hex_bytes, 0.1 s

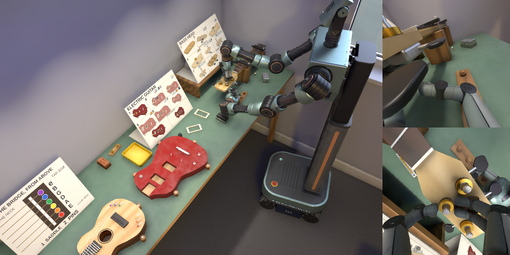R 150 1354 1647, 0 100 0, 28 0 -96, 26, tips 0 -22 129, 12 21 131, -12 21 131. L 229 1443 1609, 41 21 89, 81 37 -46, 55, tips 0 -28 107, 12 -99 132, -12 -100 131. Base. Camera 1497, -4 74 67, 100 6 0

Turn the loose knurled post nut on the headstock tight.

8057FE7FD7FE8027D3DDD80081F8068007DF8018007DF8018008008008008008008DE800800800800800800800800800800800800
